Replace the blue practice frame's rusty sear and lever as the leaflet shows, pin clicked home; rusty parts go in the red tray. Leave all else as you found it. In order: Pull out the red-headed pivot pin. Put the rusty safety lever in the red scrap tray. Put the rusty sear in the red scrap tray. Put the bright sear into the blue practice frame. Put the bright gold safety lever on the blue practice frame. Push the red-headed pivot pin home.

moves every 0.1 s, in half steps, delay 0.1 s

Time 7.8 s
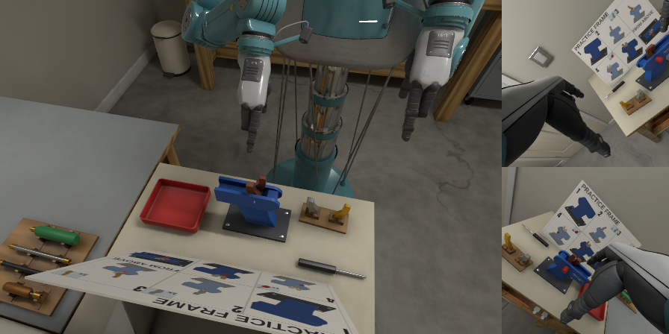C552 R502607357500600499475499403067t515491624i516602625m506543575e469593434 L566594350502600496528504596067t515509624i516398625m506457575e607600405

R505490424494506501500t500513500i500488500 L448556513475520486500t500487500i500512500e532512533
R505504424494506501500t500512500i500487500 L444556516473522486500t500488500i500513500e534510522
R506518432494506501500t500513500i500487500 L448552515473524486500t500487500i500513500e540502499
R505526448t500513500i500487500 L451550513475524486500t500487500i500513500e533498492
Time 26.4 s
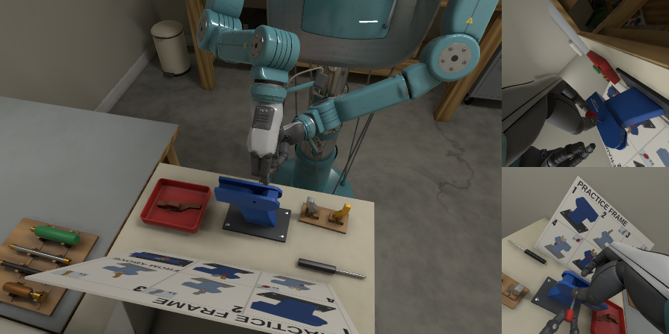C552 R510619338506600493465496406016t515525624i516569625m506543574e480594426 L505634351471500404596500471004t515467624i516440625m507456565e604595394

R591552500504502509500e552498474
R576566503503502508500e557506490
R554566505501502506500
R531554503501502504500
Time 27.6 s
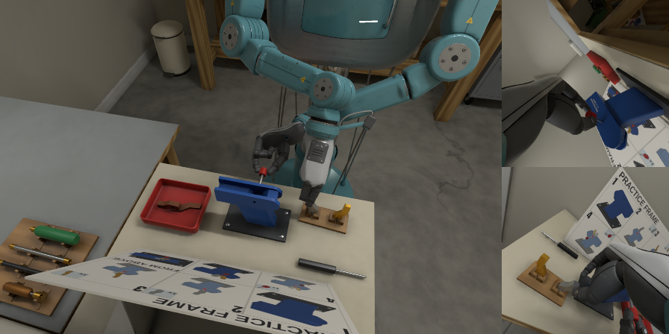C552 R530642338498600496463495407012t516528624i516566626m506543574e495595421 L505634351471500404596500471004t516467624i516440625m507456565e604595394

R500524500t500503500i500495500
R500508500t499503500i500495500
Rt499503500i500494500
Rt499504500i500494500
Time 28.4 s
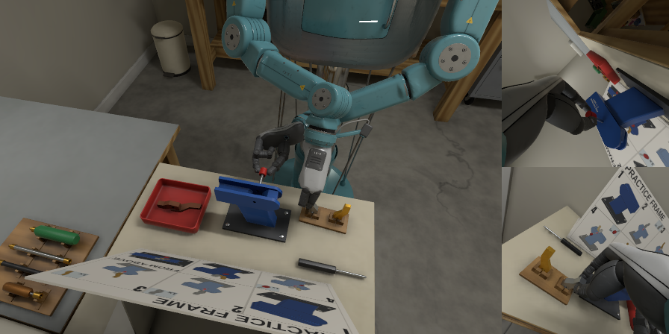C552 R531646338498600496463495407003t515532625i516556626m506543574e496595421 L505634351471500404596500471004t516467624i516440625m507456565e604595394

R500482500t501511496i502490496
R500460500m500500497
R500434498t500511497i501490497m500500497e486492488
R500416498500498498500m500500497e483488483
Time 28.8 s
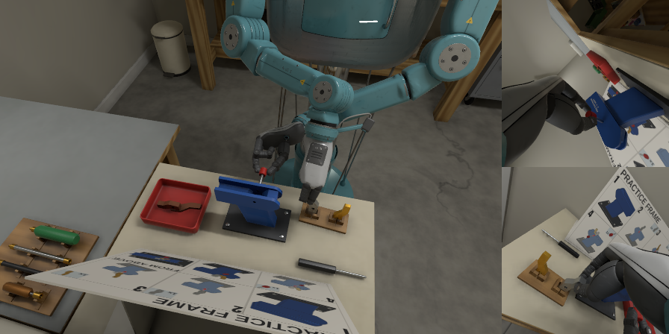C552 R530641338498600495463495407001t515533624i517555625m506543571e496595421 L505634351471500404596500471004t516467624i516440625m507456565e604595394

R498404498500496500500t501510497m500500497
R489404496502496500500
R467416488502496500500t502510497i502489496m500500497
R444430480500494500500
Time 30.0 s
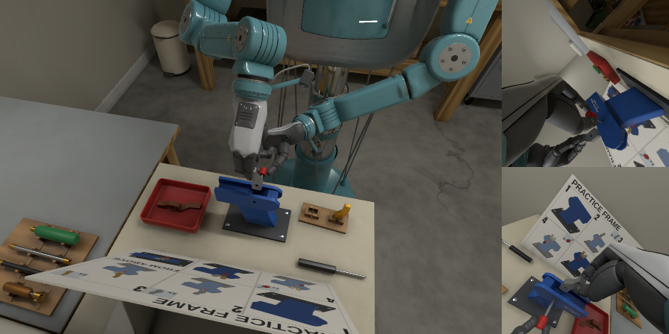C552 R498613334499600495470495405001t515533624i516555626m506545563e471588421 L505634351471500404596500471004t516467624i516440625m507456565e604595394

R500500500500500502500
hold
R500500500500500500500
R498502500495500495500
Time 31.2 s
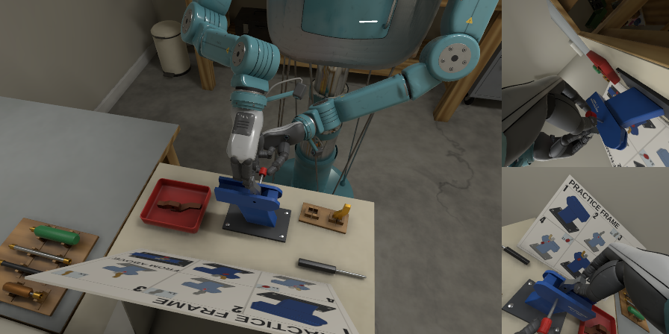C552 R497621334500599484469485406001t515533624i516555626m506545563e470591428 L505634351471500404596500471004t516467624i516440625m507456565e604595394

R500518498504500499500
R499516496510500498500
R497512496512500498500 Lt500494499
R500506498
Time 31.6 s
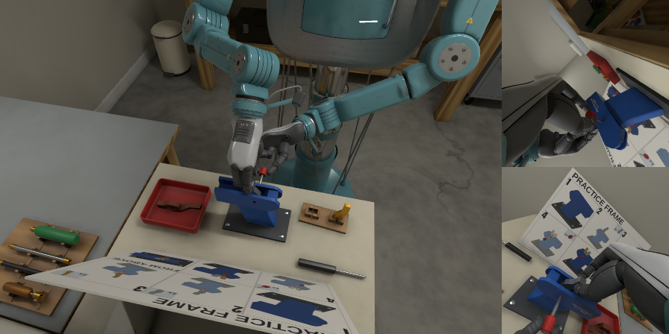C552 R497625334501599487469488406001t515534624i516555626m506545563e471592428 L505634351471500404596500471004t516467624i516440625m507456565e604595394

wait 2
R500502500
Rt501508498i501492497
Rt500503499i500497499
R500500500t500499500i500501500
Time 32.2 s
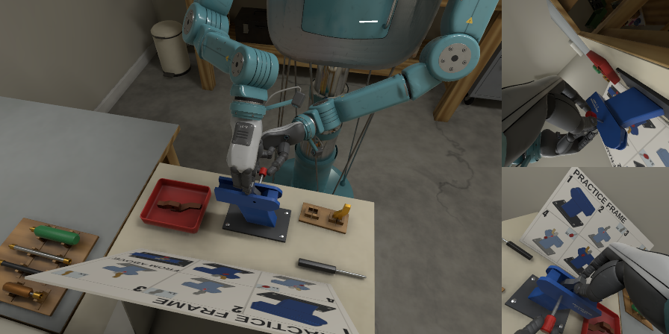C552 R497625334501599489469490405002t515534624i516556626m506545563e471591427 L505634351471500404596500471004t515467625i516440625m507456565e604595394

Rt500498500i500501500
R500494500502500500500t500498500i500502500
R502468500504500501500t500498500i500502500
R510442498507498505500t500495500i499507500m500500502
R540444497509500505500t500494500i499509499
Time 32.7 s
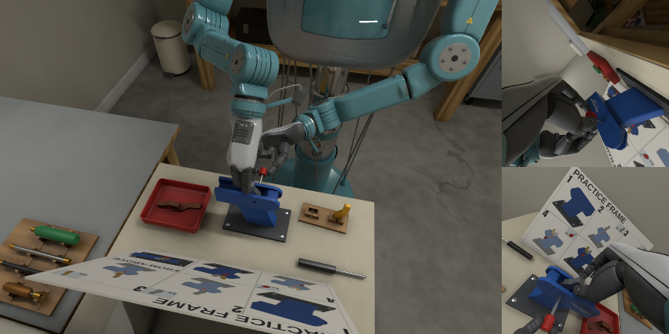C552 R497622334501600491469491405005t515531624i516558626m506545563e471591426 L505634351471500404596500471004t515467625i516440625m507456565e604595394

R571462498507504503500t500497500m500499507e541488454
R591486496502506502500i500503500m500499504
R597506495500506502500m500498505
R597522497m500498504
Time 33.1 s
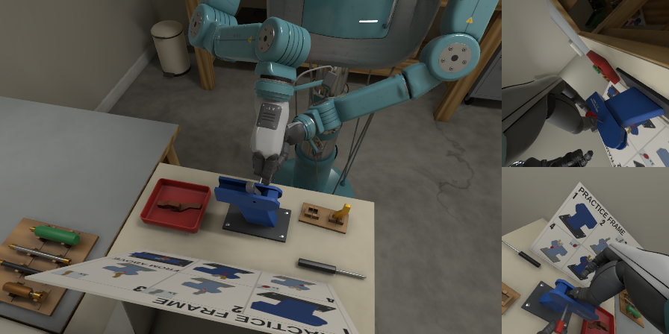C552 R510614333499600495468495406014t515526624i515567625m506544568e479588417 L505634351471500404596500471004t515467625i516440625m507456565e604595394

R595532497500504500500
R591544496500504500500m500500502
R588552494498504500500m500501502e556496484
R585554497e540482473
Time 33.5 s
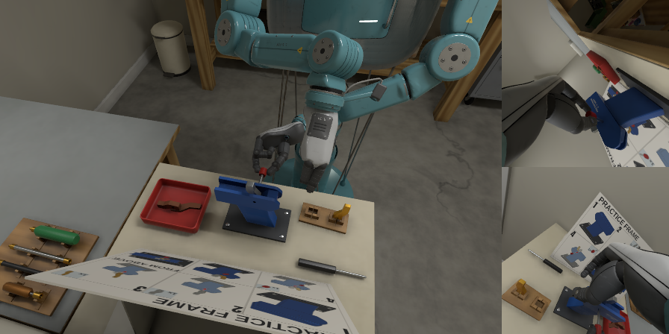C552 R528619333498600495465495407012t515527624i516566626m506542572e495590414 L505634351471500404596500471004t515467625i516440625m507456565e604595394

R577550497500502500500e532474466
R560542497500502498500m500501501e529474470
R542530499500502498500e525482479
R522516498e514490489
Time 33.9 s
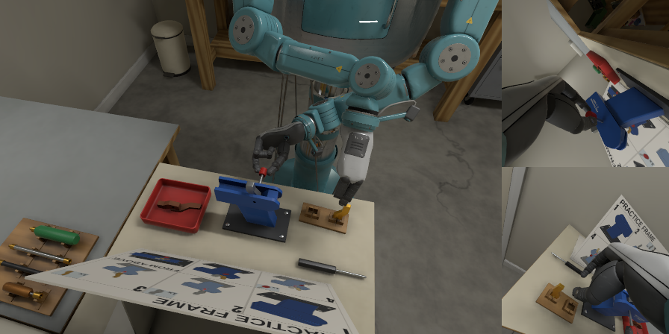C552 R546631332497600495463494407013t515527624i516566626m506543573e503585408 L505634351471500404596500471004t515467625i516440625m507456565e604595394

hold
hold
hold
hold
R500524500t501502501i500497500e499494494
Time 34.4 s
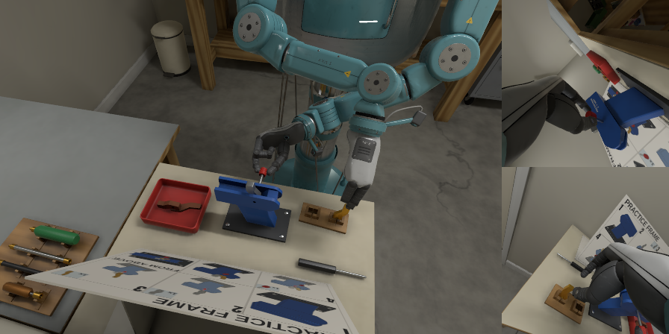C552 R549633331498600495462494408013t515527624i516566626m507543574e505584406 L505634351471500404596500471004t515467625i516440625m507456565e604595394

R500548500500502500500t501504501i500495500e498490490
R500554500t500505500i500494500e500490490
R500544500t500506500i500494500e503492491
R500524500t500506500i501494500e501494496
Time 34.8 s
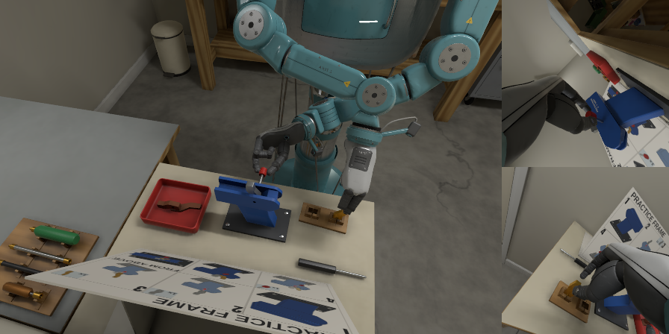C552 R549641331498600495461494408008t515530625i516562626m507543574e505582405 L505634351471500404596500471004t515467625i516440625m507456565e604595394

Rt500505500i501494500
Rt500506500i501494500
Rt500506500i501494500
Rt500502499i500496499
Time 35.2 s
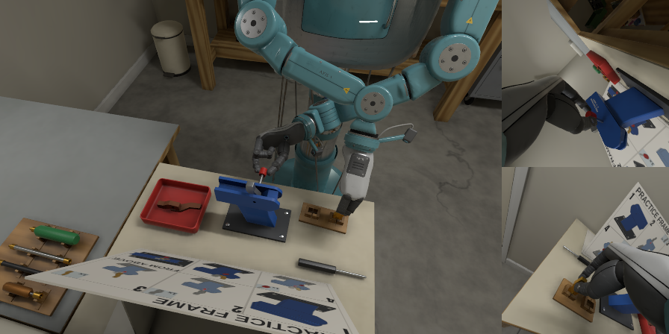C552 R549644331498600495461494408000t515536625i516556626m507543574e505582404 L505634351471500404596500471004t515467625i516440625m507456565e604595394

Rt501506498i501493497m500500499
Rt501509496i501492496m500500497
Rt501511496i501495497
Rm500500497
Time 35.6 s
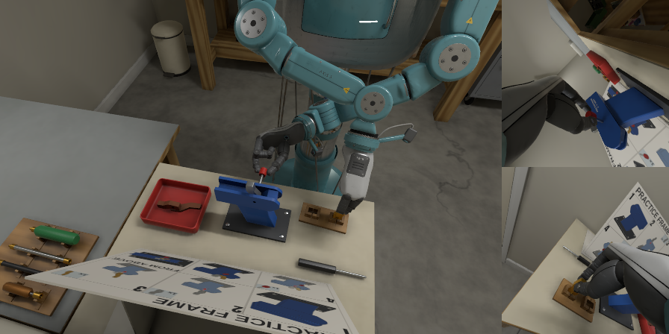C552 R549644331498600495461494408000t515535625i517553626m507543573e505582404 L505634351471500404596500471004t515467625i516440625m507456565e604595394

R500496500t501508497i501493497m500500497
R500480500e488490492
R500460498i502491497m500500497e478478480
R502436498e468460467
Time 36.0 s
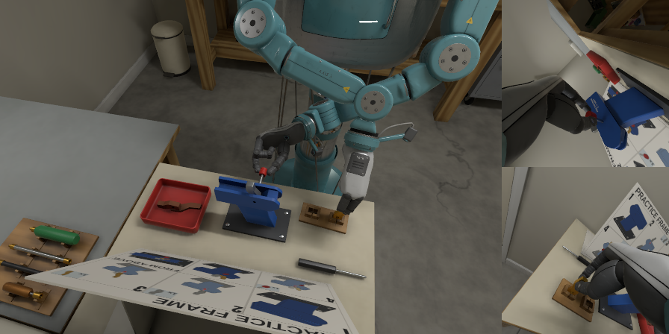C552 R549642332498600495461494408000t515537624i516555625m507543569e504581403 L505634351471500404596500471004t515467625i516440625m507456565e604595394

R500416500500498500500i501491497m500500497e463450462
R494406501500496500500e459448465
R484406501500496500500t501507498m500500497e459456473
R462416503502496500500
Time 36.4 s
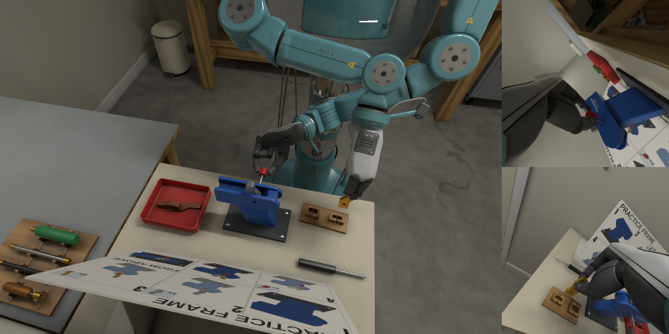C552 R549626331498600494463493407000t515537624i516554625m507544566e496572396 L505634351471500404596500471004t515467625i516440625m507456565e604595394

R438432503502494500500
R415456503m500501498
R405474503500496500500
R401486505500496500500e414486528
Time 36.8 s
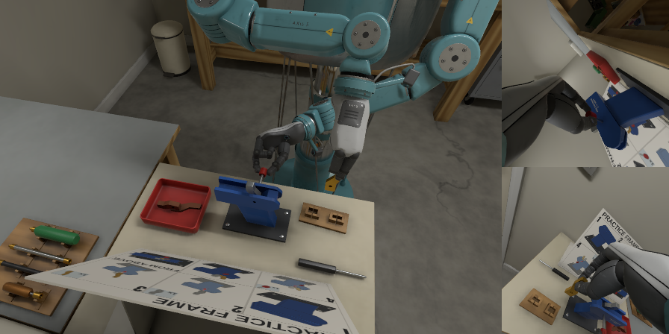C552 R539612332498600494466494406000t515537624i516554625m507544564e482566396 L505634351471500404596500471004t515467625i516440625m507456565e604595394

R402492507e414484532
R404498511500498500500
R411502514500498500500
R427502513502498502500
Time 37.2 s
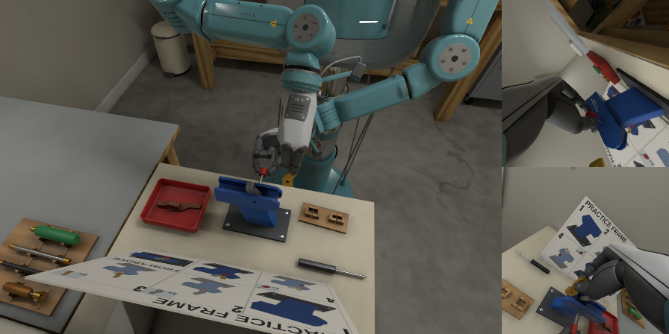C552 R516610334499600494468494405000t515537624i516554625m507545563e464564403 L505634351471500404596500471004t515467625i516440625m507456565e605595394

R449504509
R474502505
hold
R500500500
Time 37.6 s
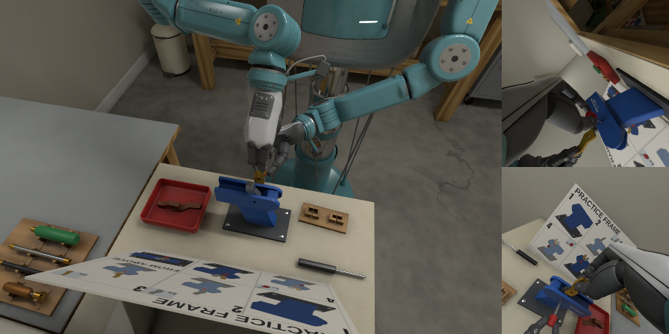C552 R504610336498600495469494405000t515537624i516554625m507545563e455563409 L505634351471500404596500471004t515467625i516440625m507456565e605595394

hold
R500500498498500500500
R499504496497500505500
R499508494496502511500
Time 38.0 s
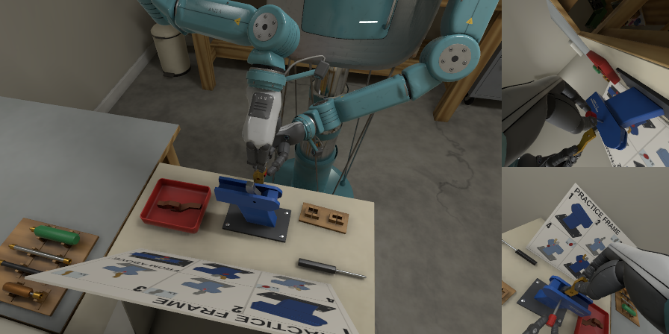C552 R504610336498600494469494405000t515537624i516554625m507545563e455563409 L505634351471500404596500471004t515467625i516440625m507456565e605595394

R499510496
R500512498
R500516498
R500518498502500500500
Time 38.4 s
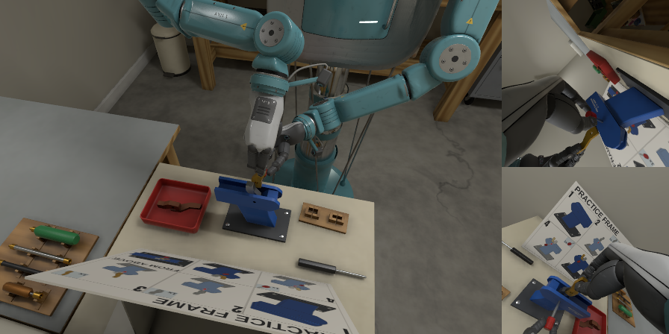C552 R504612335493599493468491406000t515537624i516554625m507545563e457564408 L505634351471500404596500471004t515467625i516440625m507456565e605595394

R500520498510500498500
R500522498515500495500e506494491
R500522498515500495500
R500520498509500496500
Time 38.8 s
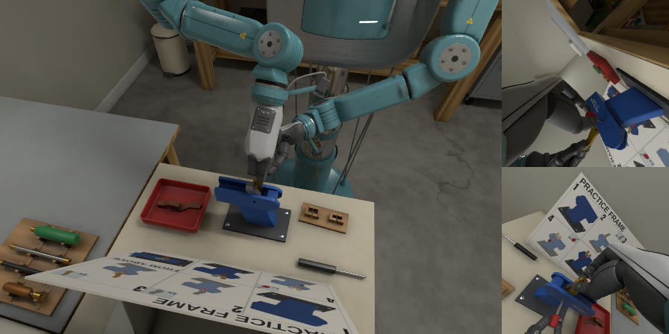C552 R504616335494600497468496405000t515537624i516554625m507545563e458565407 L505634351471500404596500471004t515467625i516440625m507456565e605595394

R500520500502498500500
R500518502496498501500
R501516504492500501500
R501514504491500504500
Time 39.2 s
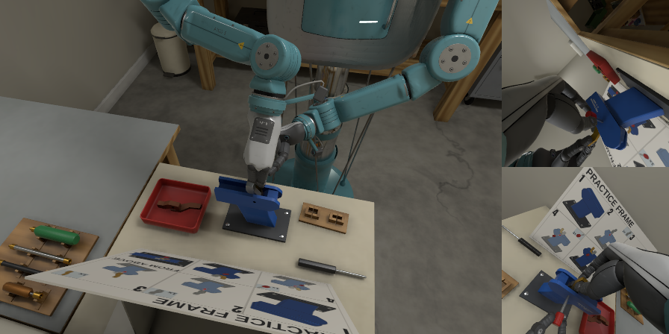C552 R503621335496600502469500405000t515537624i516554625m507545563e459566407 L505634351471500404596500471004t515467625i516440625m507456565e605595394

hold
R500502500498500500500
hold
hold
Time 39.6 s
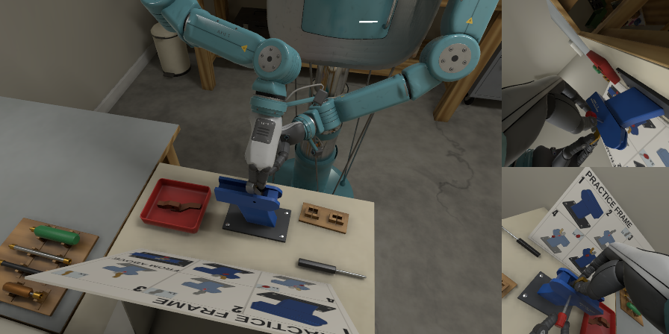C552 R504622335494600497469496405000t515537624i516554625m507545563e459567408 L505634351471500404596500471004t515467625i516440625m507456565e605595394

Rt501504499i501496499 L499500494t501489497i501509497
Rt500499500i500499500 L496500491t501488497i501510497m500499499
R500500500i500501500 L496500487m500499498
R500494500t500498500i500501500 L497500482i502511497
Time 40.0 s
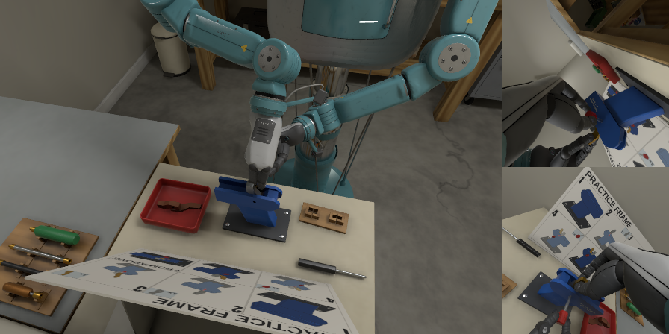C552 R504623335495600497469496405000t515535624i516555626m507545563e459567408 L504634350471500404596501471003t515466624i516440625m507455564e604595393

R498474500495500497500t500498500i500502500 L496498480t501490497
R498456502493498493500t500498500i499503500 L496498480t501489497i502513496
R498468500495498493500t500492500i499510500m500499504 L498500480t502486496i502515495
R500490498t500487500i499515500 Lt502484495i502516494
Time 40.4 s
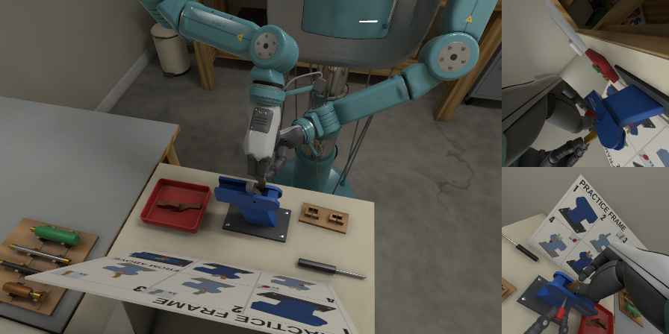C552 R504616335498600494470493405003t515533624i516557626m507545563e457566409 L504634348470500405595500470003t515466624i516440625m507455563e603594392

R499500496t500484500i499518500m500499508 Lt502481493i503518493
Rt500489500m500500505 Lt503479492i504520492
Rt500495500m500500506 Lt503477491i504522490
hold
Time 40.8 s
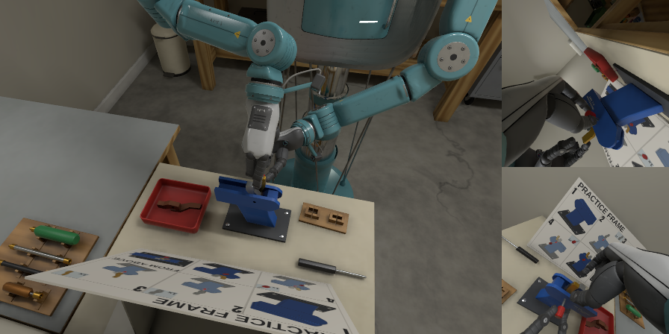C552 R504616335499600494470494405027t515518624i515576626m507543570e456565410 L504634347470500405595500470002t515465624i517441626m507455563e602594392

Rm499500503 Li501523490
R500494500 L501500496t503484495i497517493
R501468506m500500501 L500500498t503496499i499504499
R502440510e488472492 L498498498t503501500i504500500
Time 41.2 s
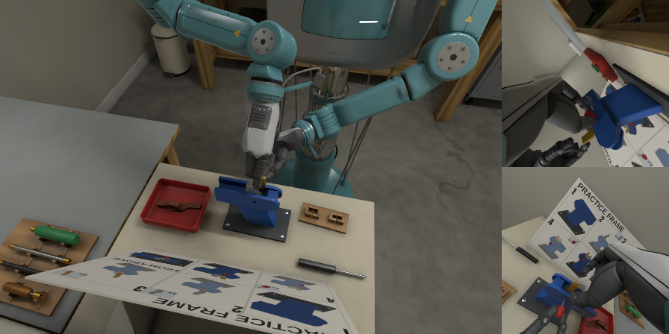C552 R504615335499600494470494405028t515517624i515577626m506543574e456565410 L504634347470500405595500470002t512465624i517441625m507455563e602594392

R504420513e488462488 L500500500t503501500i503499500
R502416514e490462488 L501500504t502501500i502498500
R502430510 L504500513t501502500i501498500
R501450508 L510500523t501505500i500495500m500501502
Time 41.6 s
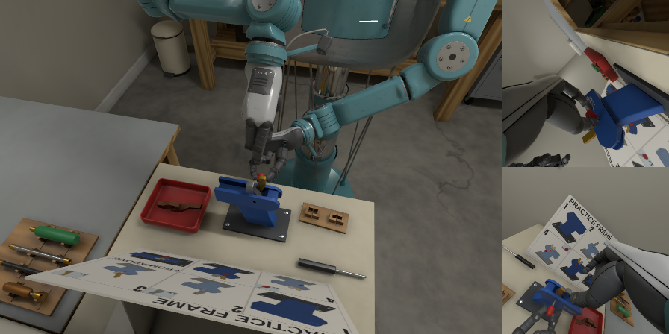C552 R504598338498600493469493405028t515517624i515577626m506543574e453559408 L504634347471500404596500471006t515468625i521439626m507455563e602594392

R501474506 L516500520i497496500m500501506
L520500509t500503500i496497500
L520500498m500500506
R500500498 L519500491i497499500m499500506
